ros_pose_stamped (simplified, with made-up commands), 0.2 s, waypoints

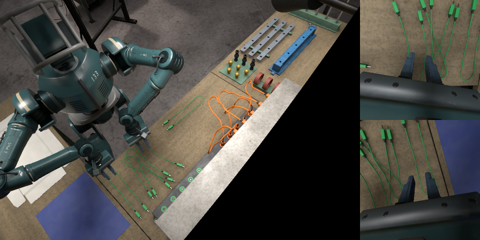R 374 -145 127, 35 1 -94, -1 -100 -1, 23. L 375 54 128, 35 -3 -93, -10 -100 0, 23. Base. Camera 878 -32 1134, -43 26 -86, 65 76 -9
right_pose: {position: {x: 0.3743, y: -0.1452, z: 0.1268}, orientation: {x: -0.984, y: 0.004, z: -0.180, w: 0.003}}
right_gripper: {position: 0.0234}
left_pose: {position: {x: 0.3746, y: 0.0541, z: 0.1280}, orientation: {x: 0.982, y: -0.048, z: 0.180, w: 0.006}}
left_gripper: {position: 0.0234}
base: {forward: 0.0000, left: 0.0000, turn_left: 0.000}

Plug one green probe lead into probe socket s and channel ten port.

right_pose: {position: {x: 0.4057, y: -0.1232, z: 0.1089}, orientation: {x: -0.980, y: 0.001, z: -0.201, w: 0.003}}
left_pose: {position: {x: 0.4031, y: 0.0611, z: 0.1132}, orientation: {x: 0.980, y: -0.029, z: 0.198, w: 0.003}}
